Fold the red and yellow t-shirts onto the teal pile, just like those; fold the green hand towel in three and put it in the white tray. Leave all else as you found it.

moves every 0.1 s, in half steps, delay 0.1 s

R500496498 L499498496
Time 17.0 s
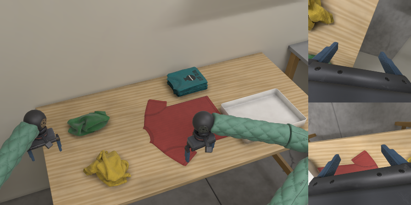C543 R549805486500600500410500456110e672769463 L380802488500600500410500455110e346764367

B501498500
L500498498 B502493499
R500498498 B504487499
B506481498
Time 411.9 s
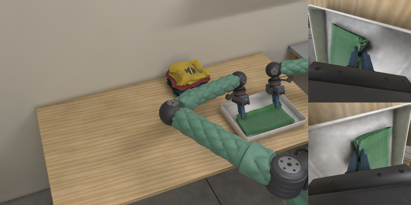C543 R674840600516589458532455417007e784758594 L621841580516589458469545583011e521771519

R500496498
hold
R500496498500500500531 L498496498500500500528
hold
R498494500 L498494500
R497492503 L498492502
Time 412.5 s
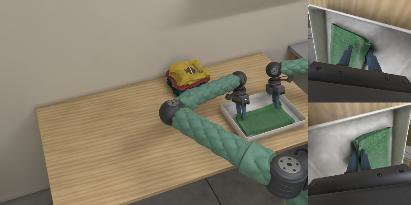C543 R674840600516589458532455417029e784758594 L621840581516589457468546583039e521771519

R497490505 L497492505
R497490505 L495492507
R495492507502500502500 L496494509502500502500
R492496512507500503500 L494494511507500503500
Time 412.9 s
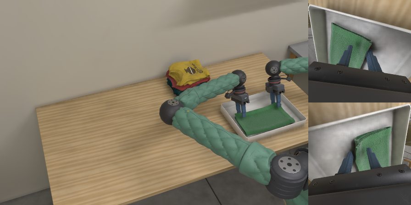C543 R673839602516589458532455416038e783758594 L620839583516589458468545584039e521770520

R491498516511500504500 L493496514511500504500
R492496518515500505500e494492501 L490496519517500504500
R490494521520500508500 L490496521520500506500e503492503
R491492523522500507500e498496500 L489494523520500508500e505484505
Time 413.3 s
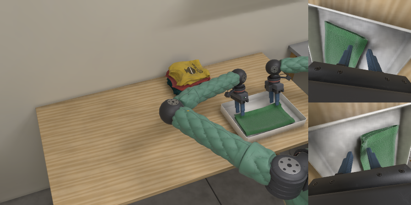C543 R671839607512594468533466412038e784755594 L619839587512594468467535588039e520769519

R490486521520500508500 L492486520520500508500
R493486516518500506500 L493486514518500508500
R494468511513500505500 L494468511513500505500
R497456503 L495456505
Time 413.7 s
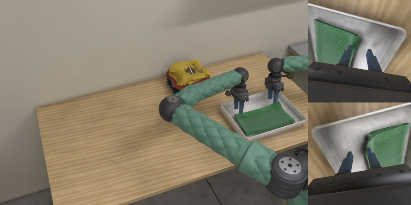C543 R670835611508598480535479409038e786753593 L617835591507598480466521591039e520763518

R500460498 L498460498
R499478496 L499478496
hold
hold
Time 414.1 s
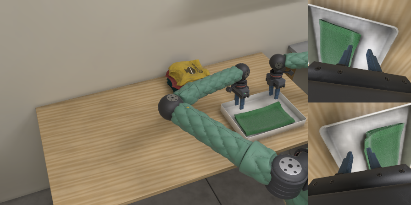C543 R670830611507598481535479409038e787751592 L617830591507598480466521591039e519761518

hold
R503496487498500500462 L499490496502500500532
R509496476498500498500e500498500 L498482492
R517496464495500497500 L497472488500500500500e500490500
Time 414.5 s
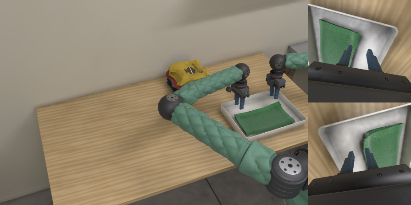C543 R671831609508598479535478409008e788751592 L617829591507598481466520592061e519761517

R521494455493502495500 L497464486e502484502
R523498454491502496500 L496456482e497484497
R523502454489500496500 L493456479502500502500e492486490
R518502459491500498500 L489450480509500502500
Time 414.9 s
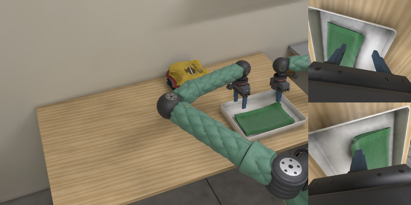C543 R676830600510596473534472410000e792750590 L616821587507598481465520592071e517755515

R515512464493500497500 L487456476511500504500
R510514473495500497500 L487454476513500503500
R510520479495500497500 L487454476513500505500
R505522487496500499500 L485456479511500506500
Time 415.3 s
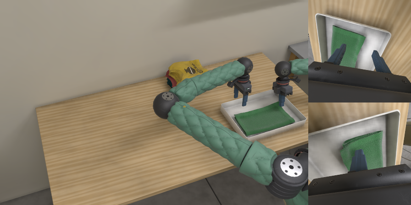C543 R678834594512595469533467411000e794753589 L614812583504599491465510593071e513750509

R503522493 L486454481511500504500e490478482
R499522496 L487458480511500504500e490480482
R500520498500500498500 L488464482509500504500e490482484
R498516498 L491470486507500503500
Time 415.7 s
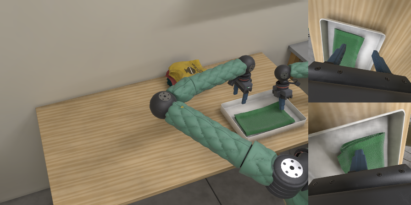C543 R679840593512594468533466412000e793756590 L611803579500600499465501594071e510744504

R500510498500500500500 L494480491504500501500
R500504498 L497488495
L499494496
hold
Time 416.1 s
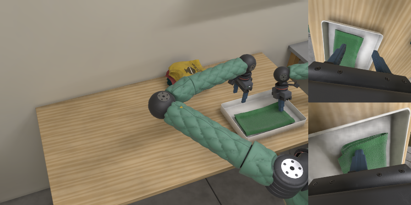C543 R679841593512594468533466412000e793757590 L610801578500600500465500594071e509743503

hold
R498498500
R497498507
R493498514
R490498519
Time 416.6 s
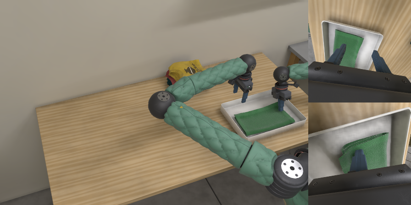C543 R678841594512594468533466412000e792757590 L610801578500600500465500594071e509743503

R489498523
R489498523
R491500524
R491500523
